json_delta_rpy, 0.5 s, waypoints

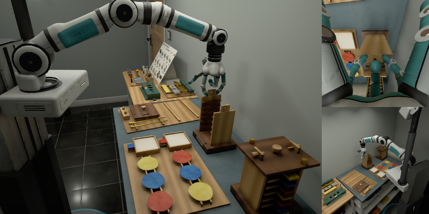R 743 225 241, 0 0 -100, 79 -61 0, 96, tips 0 -122 125, 111 -36 130, 16 18 147, 13 -17 94, -25 -11 148. Base. Camera 543 -783 647, -4 90 -44, 100 4 -1

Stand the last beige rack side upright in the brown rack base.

{"arm": {"position": {"x": -0.6, "y": -0.4, "z": -19.2}, "rotation": {"roll": 0.1, "pitch": 0.1, "yaw": 0.0}, "grip": 0.51, "thumb": {"thumb_x": 0.0, "thumb_y": -1.0, "thumb_z": -1.2}, "index": {"index_x": 0.7, "index_y": -0.3, "index_z": -0.7}, "middle": {"middle_x": -12.6, "middle_y": -11.2, "middle_z": -7.8}, "ring": {"ring_x": 0.0, "ring_y": 0.2, "ring_z": -0.6}, "little": {"little_x": 15.2, "little_y": 9.5, "little_z": -7.6}}, "base": {"forward": 0.0, "left": 0.2, "turn_left": 0.0}}
